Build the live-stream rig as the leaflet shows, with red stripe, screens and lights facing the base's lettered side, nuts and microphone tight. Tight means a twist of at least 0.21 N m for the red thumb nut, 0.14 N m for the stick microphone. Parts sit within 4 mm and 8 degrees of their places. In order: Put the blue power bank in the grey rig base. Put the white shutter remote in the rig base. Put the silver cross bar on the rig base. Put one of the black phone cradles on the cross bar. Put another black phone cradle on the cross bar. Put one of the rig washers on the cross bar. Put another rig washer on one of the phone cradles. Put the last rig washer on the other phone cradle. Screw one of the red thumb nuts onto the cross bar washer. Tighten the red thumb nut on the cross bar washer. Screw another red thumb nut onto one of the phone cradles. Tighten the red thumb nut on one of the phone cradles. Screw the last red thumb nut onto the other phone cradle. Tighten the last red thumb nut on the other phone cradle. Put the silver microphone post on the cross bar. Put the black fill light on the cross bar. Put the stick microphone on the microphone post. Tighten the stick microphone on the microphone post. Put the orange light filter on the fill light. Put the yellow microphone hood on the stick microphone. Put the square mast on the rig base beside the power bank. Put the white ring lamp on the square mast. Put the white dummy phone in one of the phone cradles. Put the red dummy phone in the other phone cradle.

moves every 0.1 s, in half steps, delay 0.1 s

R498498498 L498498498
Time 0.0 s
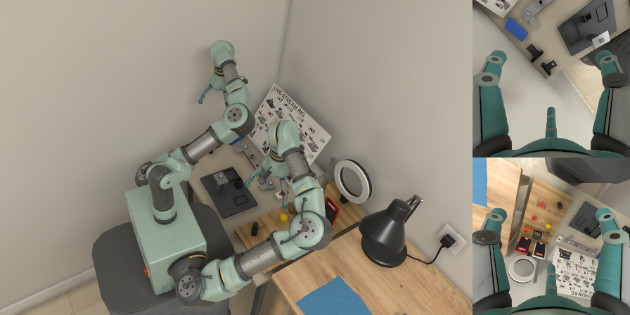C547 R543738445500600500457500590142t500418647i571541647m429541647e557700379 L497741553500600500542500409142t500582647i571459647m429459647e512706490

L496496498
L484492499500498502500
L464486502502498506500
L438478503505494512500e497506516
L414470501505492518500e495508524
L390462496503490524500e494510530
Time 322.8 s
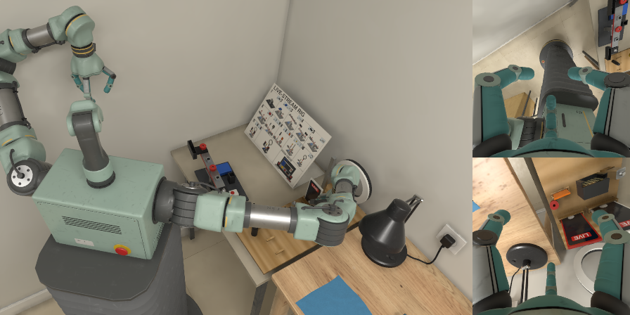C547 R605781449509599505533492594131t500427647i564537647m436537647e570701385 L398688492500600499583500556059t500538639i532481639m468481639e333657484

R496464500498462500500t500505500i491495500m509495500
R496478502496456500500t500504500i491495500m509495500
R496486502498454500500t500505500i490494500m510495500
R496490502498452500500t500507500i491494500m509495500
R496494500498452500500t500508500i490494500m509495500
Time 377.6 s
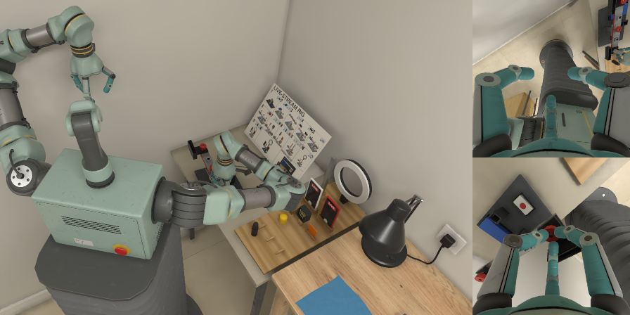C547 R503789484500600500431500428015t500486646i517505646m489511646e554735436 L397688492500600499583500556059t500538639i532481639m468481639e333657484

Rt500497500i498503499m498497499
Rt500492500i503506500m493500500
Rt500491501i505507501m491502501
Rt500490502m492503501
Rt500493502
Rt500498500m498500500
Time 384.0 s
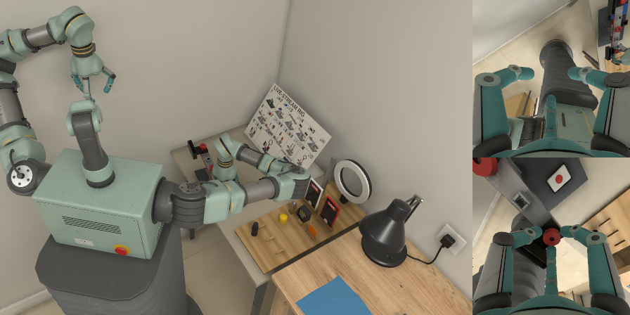C547 R503791484500600500575500434035t500474646i522512646m478513647e557724439 L397688492500600499583500556059t500538639i532481639m468481639e333657484

R498498498500414500500
hold
hold
R500498498t500503500i497498500m503498500
Rt500504500m504497500
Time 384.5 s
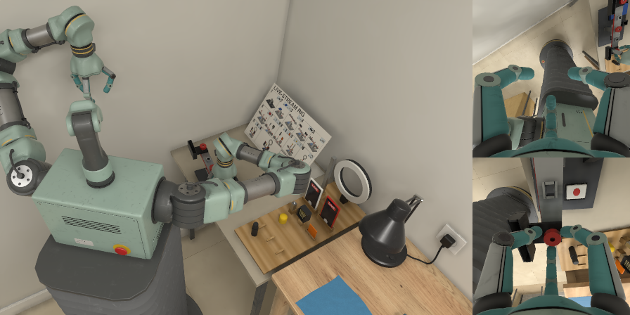C547 R503791484500600500599500483035t500474646i522513646m478513647e557720440 L397688492500600499583500556059t500538639i532481639m468481639e333657484

Ri496498500m504497500
Rt500504500i496498500m504497500
Rt500504501i500500501m501500500
Rt500504501i501501500m500500499
Rt500499500i499499499m502499499
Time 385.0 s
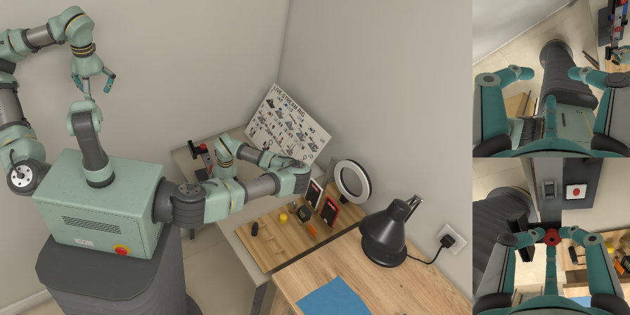C547 R503791484500600500598500483027t500480646i520511647m481511647e557720440 L397688492500600499583500556059t500538639i532481639m468481639e333657484

Rt500509495i485492493m514492493
Rt500518490i474485485m526485485
Rt500525485i468481477m533481476
Rt500524486i469482478m532482477
hold
Rt500521488i472483481m528483480
Rt500516492i478487487m522486487
R498494498502502500500m522486486
R498496498502516500500i478486487
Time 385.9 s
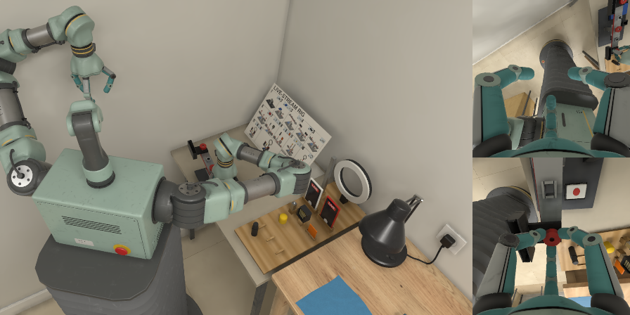C547 R503791484500600500598500483022t500482645i517510646m483510646e557720440 L397688492500600499583500556059t500538639i532481639m468481639e333657484

R498496498500532500500
R498496500500544500500
R498496500500548500500t500518491i475487485m523485485e496520498
R498496500500550500500t500520489i471487482m525483482
R498496500500552500500t500523487i468486478m527481479
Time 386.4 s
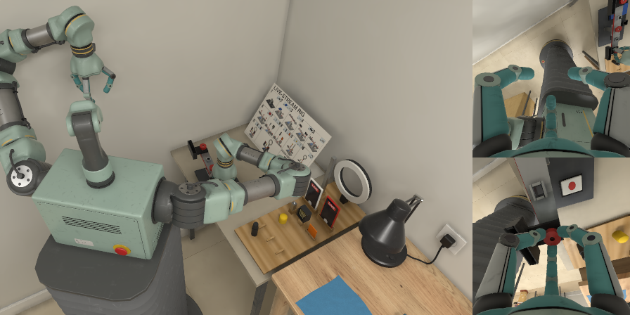C547 R503791484500600500591500459022t500482646i520507646m485511646e557722440 L397688492500600499583500556059t500538639i532481639m468481639e333657484

R500496502500552500500i465487477m526479479
R500496502502550500500t500524487i464489477
R500496502502536500500t500523487i463490477m523477480
hold
Ri462491477m522476480
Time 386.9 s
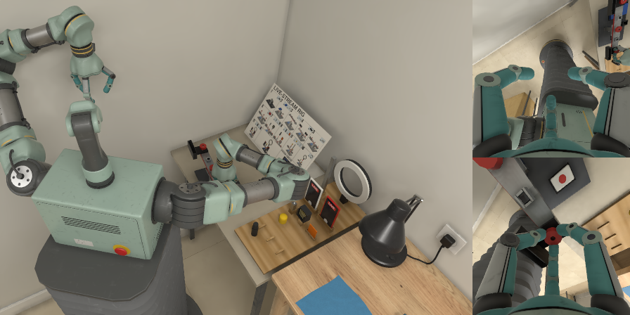C547 R503791483499600500574501432022t500483645i522505646m488512645e557725439 L397688492500600499583500556059t500538639i532481639m468481639e333657484

hold
Rt501523487i461493477m521475480
hold
Rt500512494i478494490m513489492
Rt500500499i500499500m501501500
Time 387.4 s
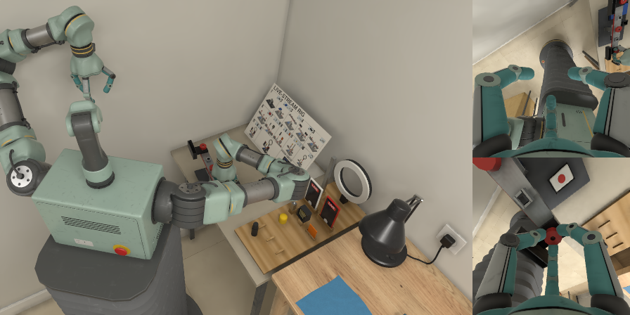C547 R503791483499600500573501432021t500483645i522506646m488511645e557725438 L397688492500600499583500556059t500538639i532481639m468481639e333657484

Rt500498500i501500500m499501500
Rt500497500i501501500m498501500
Rt500497500i502502500m497501499
Ri503502500
R500496498t500498500i501501500
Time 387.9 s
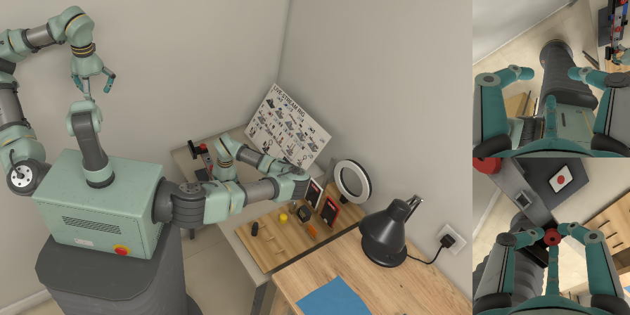C547 R503791484500600500572501431030t500478646i525506647m484514646e557725439 L397688492500600499583500556059t500538639i532481639m468481639e333657484

Rt500499500
hold
R498494498
R500490498
R500486498
R500486498
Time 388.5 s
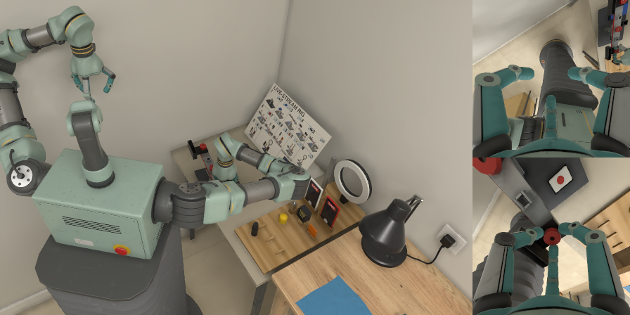C547 R503790484500600500572501431032t500477646i525507646m484515645e557725439 L397688492500600499583500556059t500538639i532481639m468481639e333657484

Ri499501500m498500501
R498494498t500499500i498503500m496499501
Rt500498501i498504500m495499501
Rt500498501i498504500
hold
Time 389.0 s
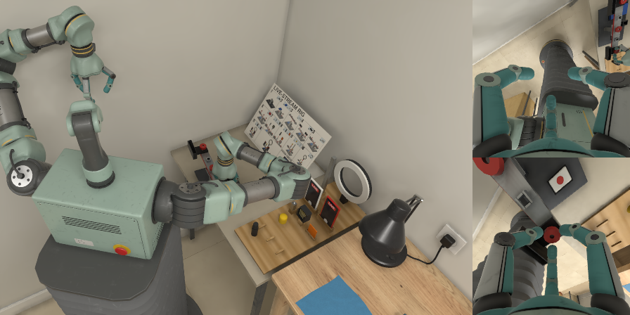C547 R503789484500600500572501431033t500476646i523510647m480513646e557724439 L397688492500600499583500556059t500538639i532481639m468481639e333657484

R500494498i499501500m499499500
R504472498
R514452497500502500500i499500500
R550456495500506500500
R590480495500510498500
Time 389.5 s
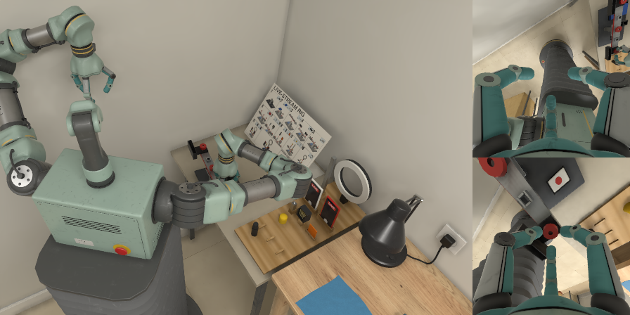C547 R505785484500600501572501430034t500475647i522512647m478513646e558722438 L397688492500600499583500556059t500538639i532481639m468481639e333657484

R620504494500514500500
R632514493500514500500
R634518493500514500500
R634518493500514500500
R632518495500514498500
